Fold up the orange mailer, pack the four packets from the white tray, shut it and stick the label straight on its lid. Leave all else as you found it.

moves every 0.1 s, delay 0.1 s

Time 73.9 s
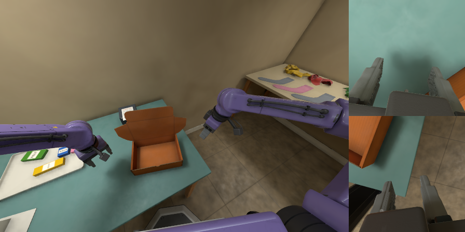C546 R542612330475597504557511581040e623552278 L411632307487599506555502584069e397520247

R506497501500495500500 L413503498500459506500e498501497
L411505500500461506500e496505506
L411505501499462507500e495509514
R500500499 L412504501500462508500e493513519
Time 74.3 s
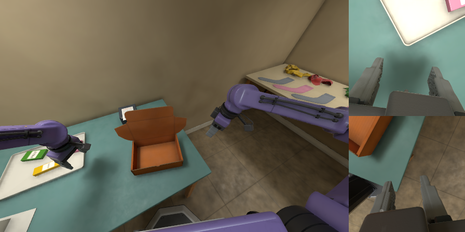C546 R544611330475597503554511584040e624553276 L381633306480598498510504599069e396521247

L413504501500462509500e493517524
L414506502500463510500e491522527
L420514502500467510500e490528530
L431521502501472509500e489533530
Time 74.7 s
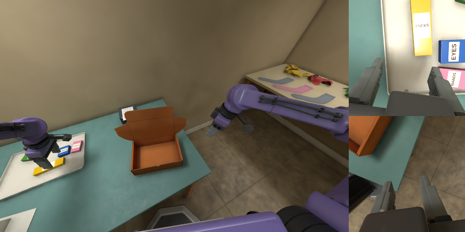C546 R544611330475597503554511584040e624553276 L352635307473595487466504594069e392529256

L455519501501481507500e492525521
L477510500e496513511
Le500502504
hold
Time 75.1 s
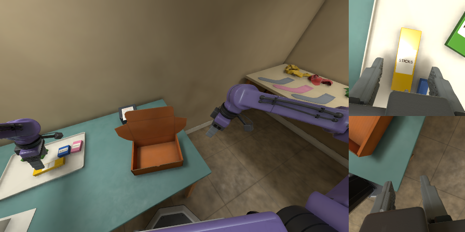C546 R544611330475597503554511583040e624553276 L341641307471594483451501587069e390535261

hold
L498515500500500500496
L497529499500500500490
L497538499
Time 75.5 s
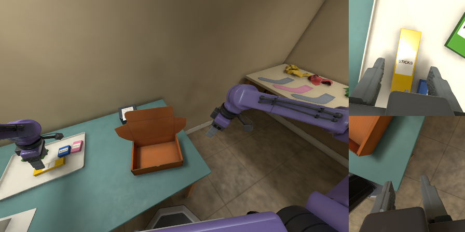C546 R544611330475597503554511584040e624553277 L340645307470594483451500587059e389538263

L498534499
L500525500e496515507
L500516499
L500508500
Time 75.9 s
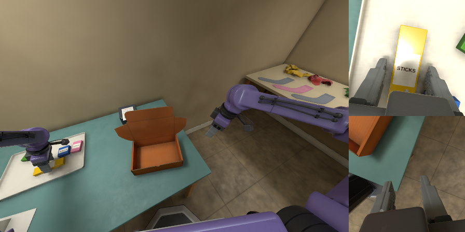C546 R544611330475597503554511584040e624553276 L340655307470594482451501587059e388543266

L500503500501500500478
hold
hold
L500499500
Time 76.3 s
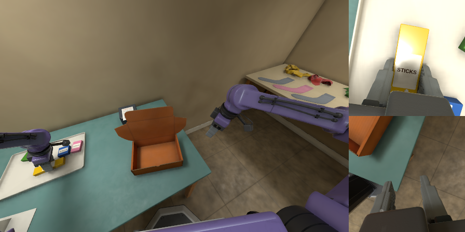C546 R544611330475597503554511584040e624553276 L340655307470594483451500587039e388544266

L500495500
L500480500500500500497
L500465500
L500467500
hold
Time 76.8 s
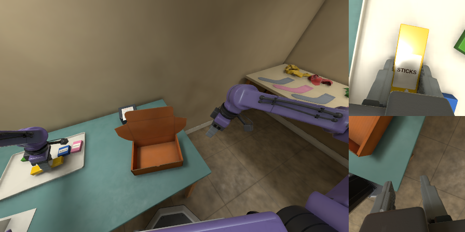C546 R544611330475597503554511584040e624553276 L340648307470594484451500587039e389538263

hold
hold
hold
hold
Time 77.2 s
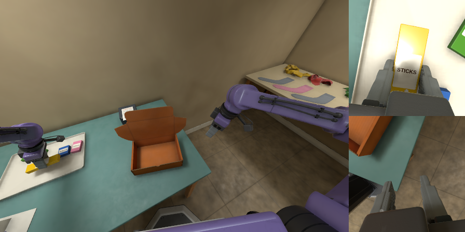C546 R544611330475597503554511584040e624553276 L340646307470594483451500587039e389538263

L530493499499512497500e503486489
L558488499499524493500e509473480
L582483499499534491500e513464473
L586482498499536491496e514467474
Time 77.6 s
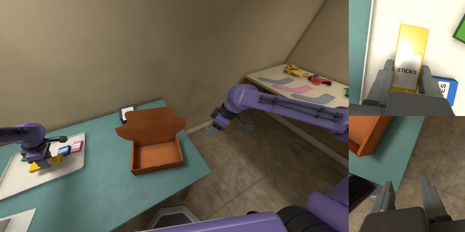C546 R544611330475597503554511584040e624553276 L351643307472595487466502594039e392530258

L587483498499536492500e513472475
L586484498499536492500e512477477
L586485499500536493500e512481479
L586484500501536494500e511484483
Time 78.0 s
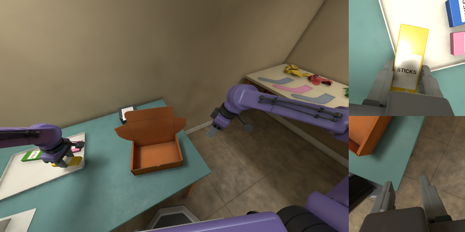C546 R544611330475597503554511584040e624553276 L381637306478597498509504600039e397521250

L587486501502535496500e512487491
L587487504502534497500e514490500
L587491508503532498500e518492511
L586494512503530498500e524493521
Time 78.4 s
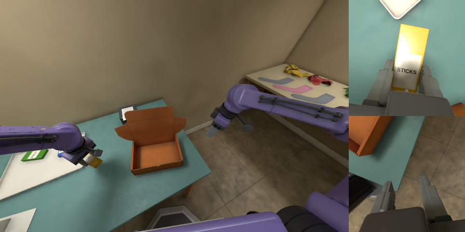C546 R544611330475597503554511584040e624553277 L411632307483598508549501587039e402517249

L586497515504528499500e531494530
L586499518504526500500e538496535
L587500519504525501500e543499537
L587501520504524501500e547502536
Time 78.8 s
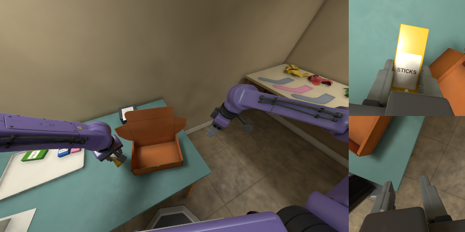C546 R544611330475597503554511584040e624553277 L440631313486598517574498567039e415515261

L586501521505524501500e550505533
L586502521505523502500e552508530
L586502521505523502500e553512528
L584504520505523503500e553516526
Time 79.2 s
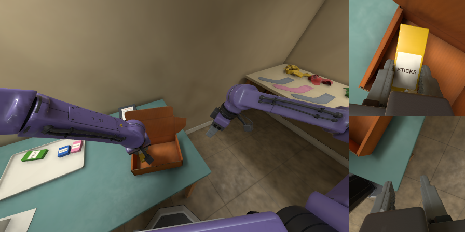C546 R544611330475597503554511584040e624553276 L469632320489596526590498543039e434517272

L573517518505520502500e552521526
L557534516504516502500e551528526
L534552511e544534526
L517559508501505500500e528540528
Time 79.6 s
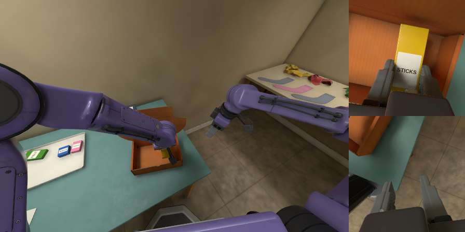C546 R544611330475597503554511584040e624553277 L493639327492594532597501522039e451526281

L505550504e510537526
L501534502e497529521
L500517500e495516512
Le497507505
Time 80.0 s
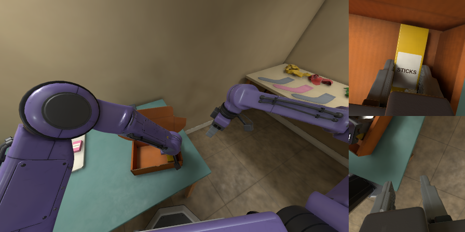C546 R544611330475597503554511584040e624553276 L495655328493594533598500520039e453537288

hold
hold
hold
L500501500500500500510
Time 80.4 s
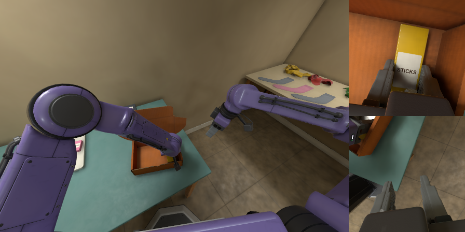C546 R544611330475597503554511584040e624553276 L495655328493594533598500520039e452537289

hold
hold
hold
R500500500 L500495499
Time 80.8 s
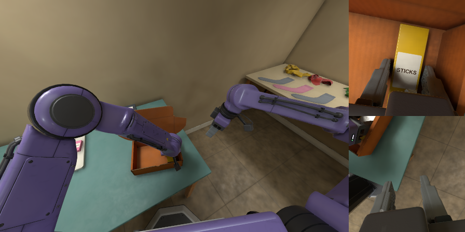C546 R544611330475597503554511584040e624553276 L495656328493594533598500520049e453537289

L501472496e489483491
L499447493500499500504e476469482
L486434489500496499500e463460474
L468440485498492499506e454462470
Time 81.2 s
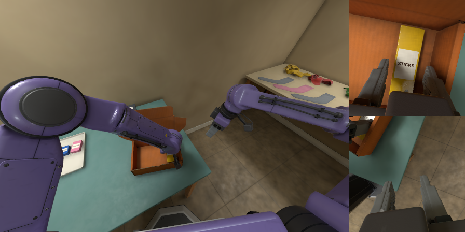C546 R544611330475597503554511584040e624553276 L494642326493594533598500521053e446529284

L446461483497487498500e448470471
L431480483496484497506e445479472
L421494482496481497500e445486473
L419498481496481498506e445491470
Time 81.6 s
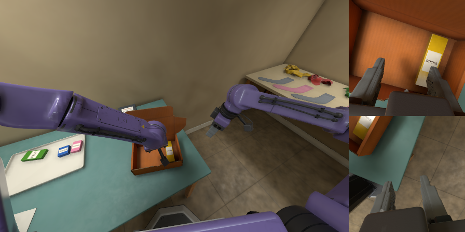C546 R544611330475597503554511584040e624553276 L474631320491595529593497537065e427520274

L419499481496480498500e446495467
L419500481495480499506e447499464
L418500481495480499500e450501461
L418500482496480500505e453504458
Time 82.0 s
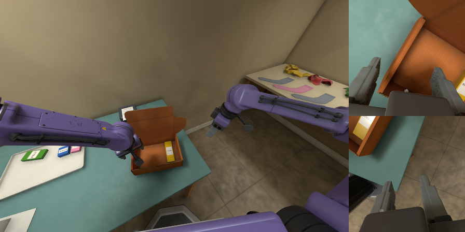C546 R544611330475597503554511584040e624553276 L446631314488597521582497558077e408519261

L418500484497480500500e458506457
L418500487497480501500e464509459
L417501491497480501500e471509464
L417501495497480502503e477510471
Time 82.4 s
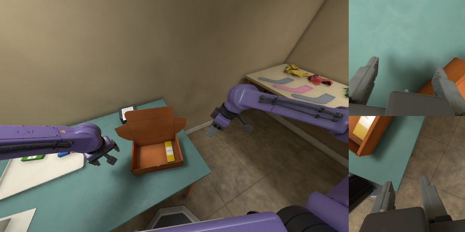C546 R544611330475597503554511584040e624553276 L418631309485598515566499575082e394522247

L416502501498480503500e483510481
L416502505499480504500e486511490
L416503509499480505500e489511498
L417503511500481505500e490513505
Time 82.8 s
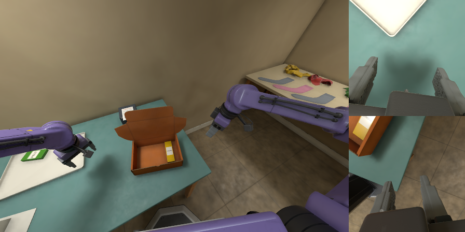C546 R544611330475597503554511584040e624553276 L389632310479597509546502589085e388526241

L417504512500481506500e490515510
L417503513500481506500e489518513
L416503513500481506500e489520516
L416503512501481506500e490523519
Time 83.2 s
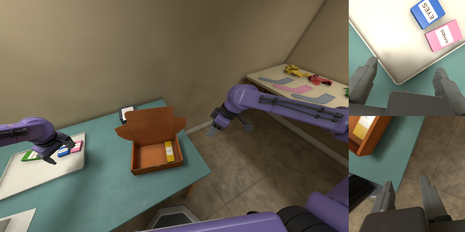C546 R544611330475597503554511584040e624553276 L361633315472596503525504597085e384532245

L416503513502481507500e491525522
L417503513502481507500e492529525
L417502513502482507500e493534530
L418504512502482507500e495541533
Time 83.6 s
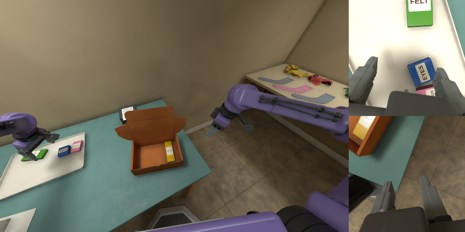C546 R544611330475597503554511584040e624553276 L332634319466594498503504600085e381542253

L424512512503484507500
L435520510503486506500
L457519506502491505500
hold
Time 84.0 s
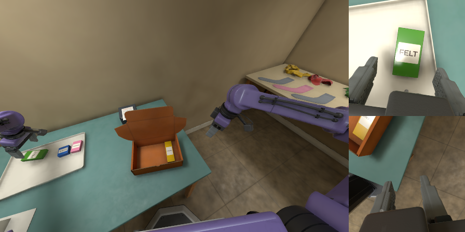C546 R544611330475597503554511584040e624553276 L309639322461592493485501599085e381560265

L494502502501499502500
hold
L500499500
L501502500500500500488
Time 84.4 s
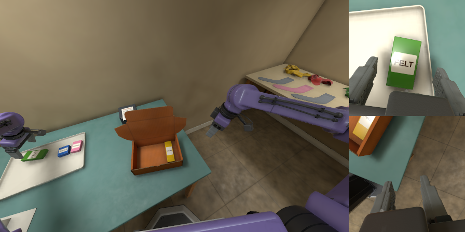C546 R544611330475597503554511584040e624553277 L308640323460591493484500599085e381561267

L508515500
L515528499500501500482
L515535499
L508533500
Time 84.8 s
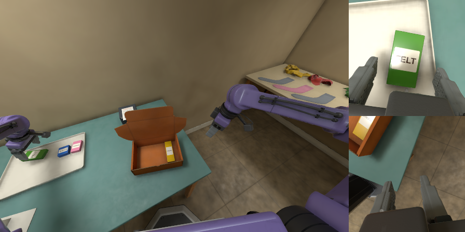C546 R544611330475597503554511584040e624553276 L311647323460591494485500599074e381561267

L502525500
L500518500
L500509500
hold
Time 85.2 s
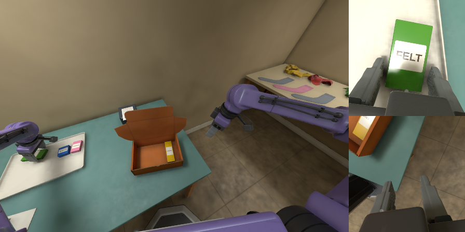C546 R544611330475597503554511584040e624553276 L312655323460591494485500599067e382566269

hold
hold
L500500500500500500485
hold
L500499500
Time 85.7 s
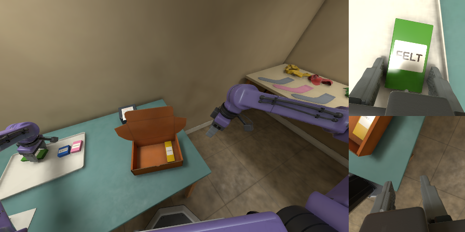C546 R544611330475597503554511584040e624553276 L312655323460591494485500599054e382566269

hold
hold
L500499500500500500497
L500489500
L500471500
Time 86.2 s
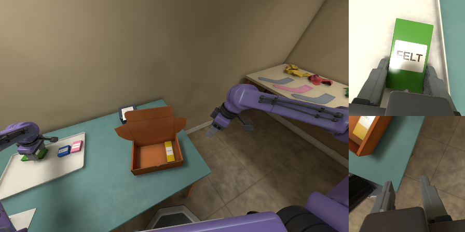C546 R544611330475597503554511584040e624553276 L312654323460591494485500599054e382565269

L500464499e496478488
L501474499
L501490499
hold
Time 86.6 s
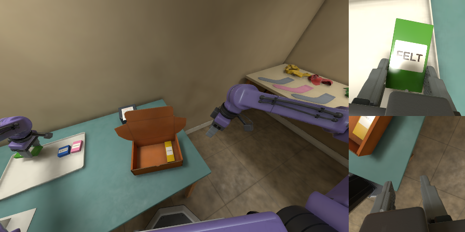C546 R544611330475597503554511584040e624553277 L312645323460591494485500599054e381560266

hold
hold
L528495495499506498500
L556491490498513496500
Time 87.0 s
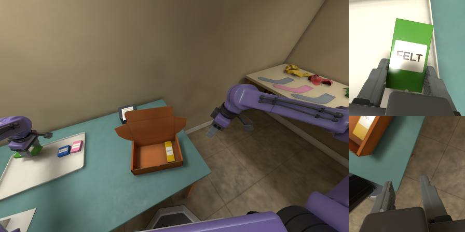C546 R544611330475597503554511584040e624553276 L313645322460591494486500599054e381558265

L580488487497518494500e502444465
L585487484497519493500e505451466
L585488485497519493500e507459470
L584489485498519493496e510464474
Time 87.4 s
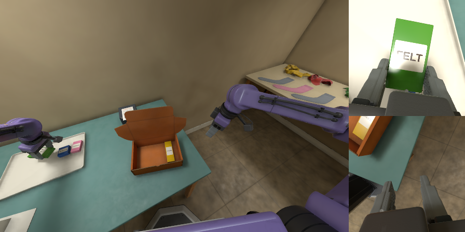C546 R544611330475597503554511584040e624553277 L341641318466594500508503600054e382540254

L584489486498520494500e512468477
L585489485498520494500e513472480
L585488485498520494500e513475483
L584488485498520494500e514478486
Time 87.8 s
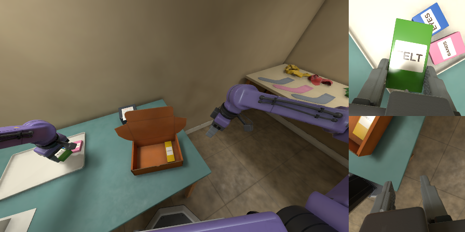C546 R544611330475597503554511584040e624553277 L371637313473596505532504595054e387529247

L584489487499520495500e514481489
L584489488500520495500e514484493
L585490490501521496500e515486499
L586491493501522497500e516487507
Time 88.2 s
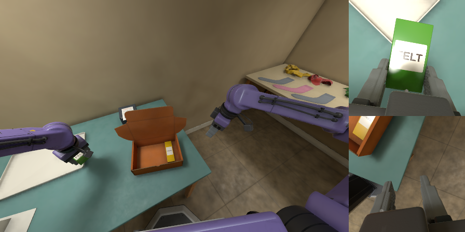C546 R544611330475597503554511584040e624553276 L400633309480597511554502584054e392523244

L586494498502523498500e521488518
L586497503504524499500e526489527
L586499508505525500500e533490534
L586500511506525501500e540491538
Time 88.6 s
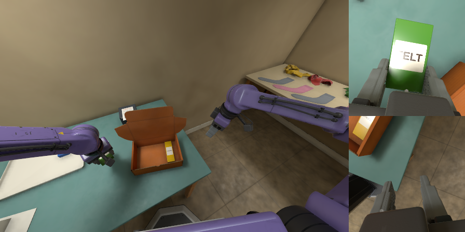C546 R544611330475597503554511584040e624553276 L429631310484597520575499566054e402518252

L586500514506525502500e548493540
L586501515507525502500e554495539
L586502515507525503500e558499536
L584506514507525503500e560503533
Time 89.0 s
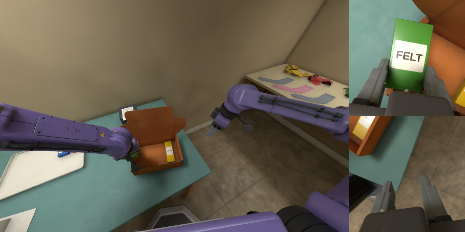C546 R544611330475597503554511583040e624553276 L458631315487594531591498541054e420516266

L572519513506521503500e560512534
L556536511505516502500e558521536
L533552508503510501500e549530537
L516559506e538536535
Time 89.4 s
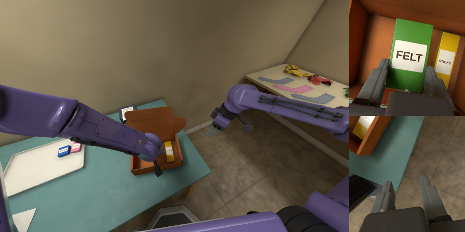C546 R544611330475597503554511584040e624553277 L478641319491591539598501522054e440522278

L505549503
L501533501
L501516500
hold
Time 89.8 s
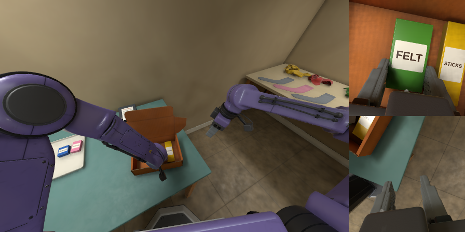C546 R544611330475597503554511584040e624553276 L480655320492591540598500520054e447531285

hold
hold
L500501500500500500510
hold
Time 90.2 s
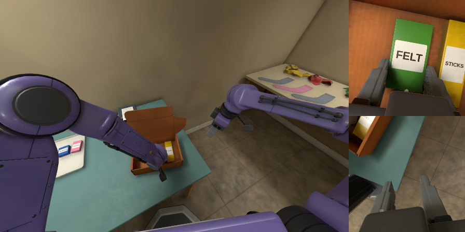C546 R544611330475597503554511584040e624553276 L480655320492591540598500520058e447531285

hold
hold
L500495499
L500471496
L497445493499501500503e476463469
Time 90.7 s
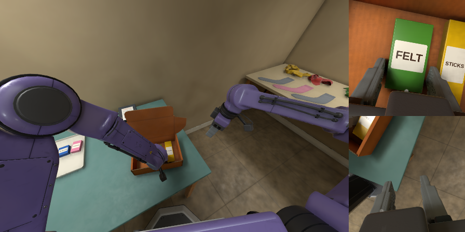C546 R544611330475597503554511584040e624553276 L480655320492591540598500520064e446529284

L483433489496504501500e450459460
L464440486491508503505e427472461
L441463484485512504500e410493467
L426482485481515504505e404512470
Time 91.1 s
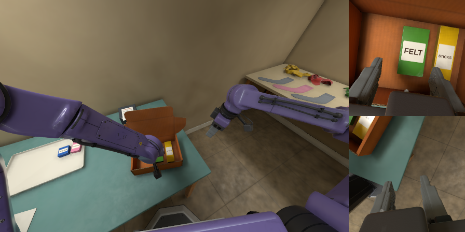C546 R544611330475597503554511584040e623553277 L472634316492593535599503514072e424518271

L417496484479517503500e406526468
L416500484478519503504e415533463
L416500483479519502500e427536459
L416500485479520501503e441536459
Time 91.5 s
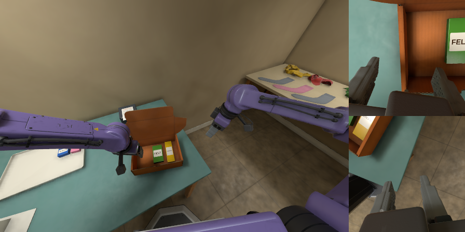C546 R544611330475597503554511584040e624553276 L445631311494599513599507492081e394528258

L415501490481520501500e454534463
L414502496484520501500e466532469
L414503504487521502500e475529478
L414503510490521503500e482526486
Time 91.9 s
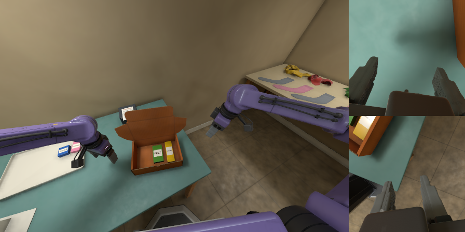C546 R544611330475597503554511584040e624553276 L416631308495600494594503467084e380540246

L415504517493522504500e487523495
L416505522495522504500e491521503
L416506525496522504500e495518510
L416506527496522504500e498516516
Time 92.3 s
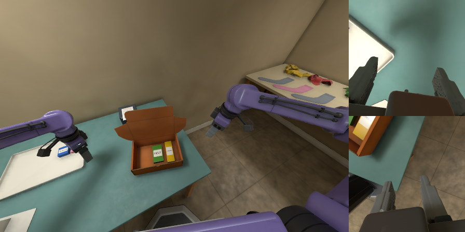C546 R544611330475597503554511584040e624553276 L387633314490599487583501444084e376548245

L416505527496522504500e501515521
L418507527496522504500e504515527
L424515525496520504500e506519531
L434522522497517504500
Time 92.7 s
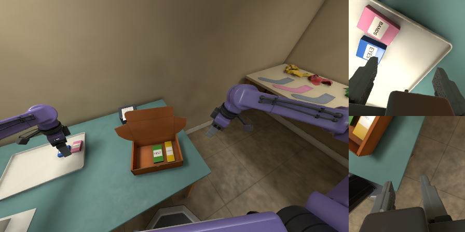C546 R544611330475597503554511584040e624553276 L359635323483598486565500424084e377553254

L456519514498511503500
L478511507
hold
hold
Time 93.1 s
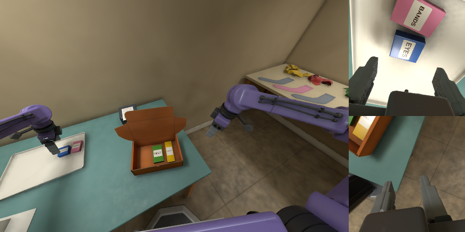C546 R544611330475597503554511583040e624553276 L345641327479597485555499417084e378558260

hold
L499515500500506500496
L499529499500510500490
L500538498500511500500
